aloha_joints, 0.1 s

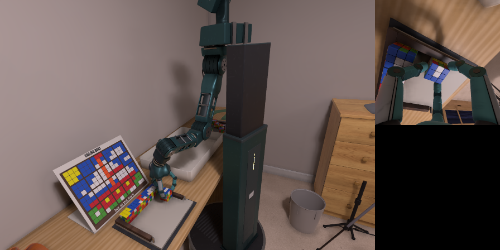R joints -102 21 83 -32 -99 -102, 28 417 838, -13 -5 -99, -94 -31 14, 49, tips 0 -32 152, 29 17 152, -29 17 152. Torso joints 723. Base. Camera -584 768 1443, 71 -60 -38, -66 -75 -7
[-1.785, 0.359, 1.447, -0.562, -1.721, -1.787, 0.33, 0.000, -0.032, 0.152, 0.029, 0.017, 0.152, -0.029, 0.017, 0.152, 0.723, 0.000, 0.000, 0.000]

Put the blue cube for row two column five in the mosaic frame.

[-1.807, 0.368, 1.517, -0.573, -1.797, -1.811, 0.35, 0.000, -0.033, 0.152, 0.030, 0.017, 0.152, -0.030, 0.017, 0.152, 0.723, 0.000, 0.000, 0.000]
